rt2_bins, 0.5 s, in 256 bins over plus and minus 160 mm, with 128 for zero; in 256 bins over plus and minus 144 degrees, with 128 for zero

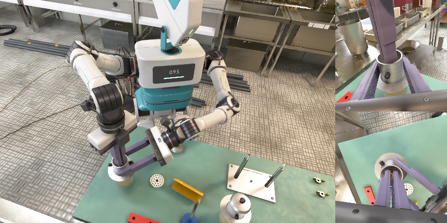R 553 -279 137, 0 0 -100, -62 79 0, 5. L 552 -280 106, 16 -94 -31, -99 -17 0, 51. Base. Camera 924 -235 699, -69 19 -69, 22 97 5

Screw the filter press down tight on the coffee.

0 128 128 128 128 128 127 223 128 128 128 128 128 128 182 128 128 128
